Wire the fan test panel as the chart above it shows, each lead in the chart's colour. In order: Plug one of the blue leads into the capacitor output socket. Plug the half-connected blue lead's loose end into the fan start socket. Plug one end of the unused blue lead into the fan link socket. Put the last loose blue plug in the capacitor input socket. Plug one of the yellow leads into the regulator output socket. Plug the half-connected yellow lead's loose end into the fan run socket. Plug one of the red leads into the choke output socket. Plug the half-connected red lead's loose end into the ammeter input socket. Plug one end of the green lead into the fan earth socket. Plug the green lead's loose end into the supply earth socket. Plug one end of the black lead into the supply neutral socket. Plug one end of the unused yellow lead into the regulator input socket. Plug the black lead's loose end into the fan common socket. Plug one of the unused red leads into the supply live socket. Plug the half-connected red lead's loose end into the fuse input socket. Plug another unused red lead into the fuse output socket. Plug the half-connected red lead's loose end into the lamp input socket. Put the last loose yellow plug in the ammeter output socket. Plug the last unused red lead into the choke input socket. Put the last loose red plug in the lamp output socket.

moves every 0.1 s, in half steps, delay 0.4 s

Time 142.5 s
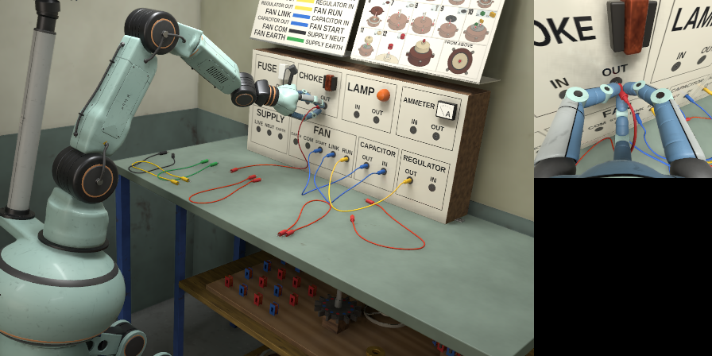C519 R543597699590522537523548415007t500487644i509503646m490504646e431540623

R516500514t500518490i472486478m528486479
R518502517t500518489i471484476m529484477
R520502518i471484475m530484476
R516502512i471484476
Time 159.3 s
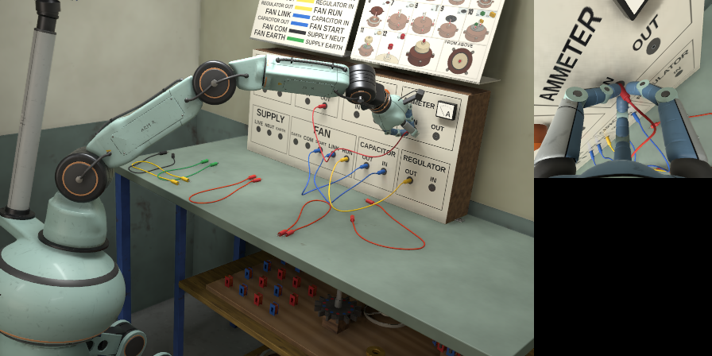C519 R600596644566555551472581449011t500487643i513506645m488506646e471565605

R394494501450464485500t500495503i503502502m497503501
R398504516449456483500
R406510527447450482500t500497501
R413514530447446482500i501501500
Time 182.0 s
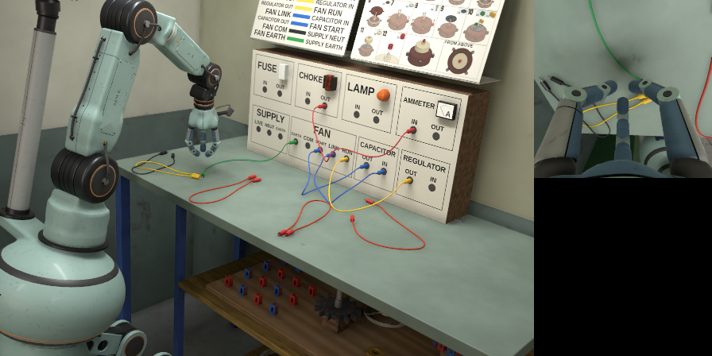C519 R458636695499598520506520402020t500482647i515509647m484509647e419534616

R504504500493422486500
R504504500493420488500
R503504499492422489500
R503504499493422490500
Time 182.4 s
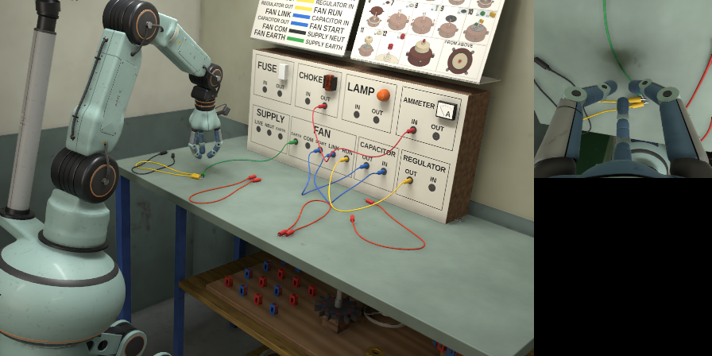C519 R459637695499599516540515409020t500482647i515509647m484509647e420534618

R503504499493422492500
R504504500491422491500
R504504500490420493500
R503504499491420496500
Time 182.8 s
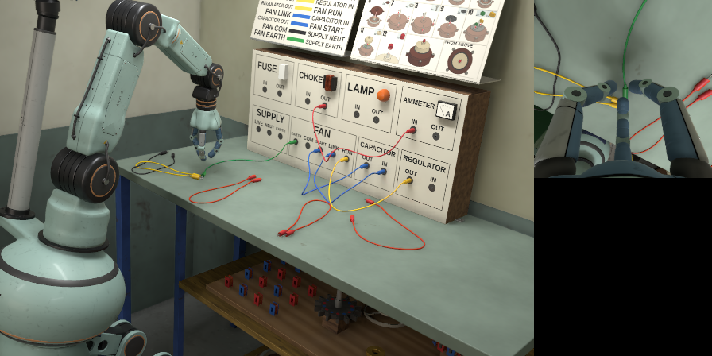C519 R459638694500599510584505446020t500482647i515509647m484509647e422536621

R502502501491424496500
R502502501490422498500
R503504499489420499500
R504504500489422499500
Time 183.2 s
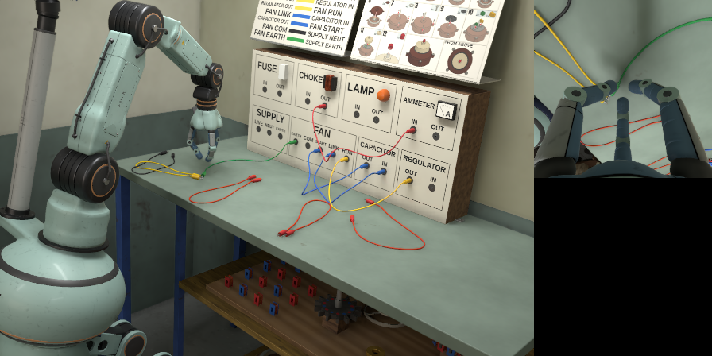C519 R460639694501600504600498503020t500482647i515509647m484509647e423537623

R504504500489422499500
R502504501488422501500
R503504499488422503500
R504504500487424505500
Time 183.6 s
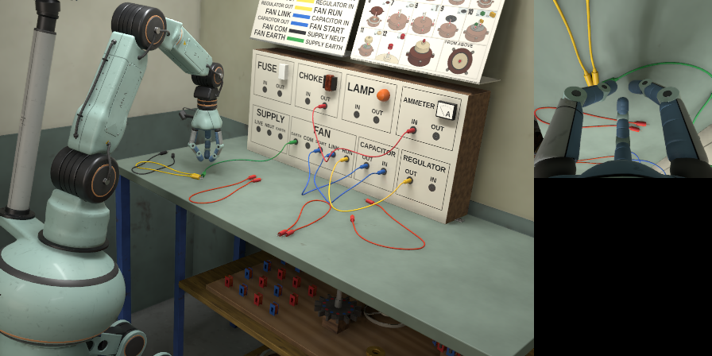C519 R461640694502600498582499558020t500482647i515509647m484509647e424538626

R504504500484422506500
R504506500486426507500
R503506499486432507500
R503504499489450506500
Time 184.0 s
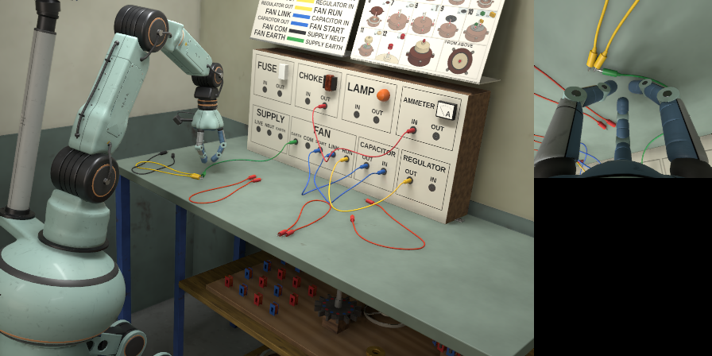C519 R462641694504600492536506593020t500482647i515509647m484509647e424540629

R504504500493470506500
R503504499496486503500
hold
R500500500
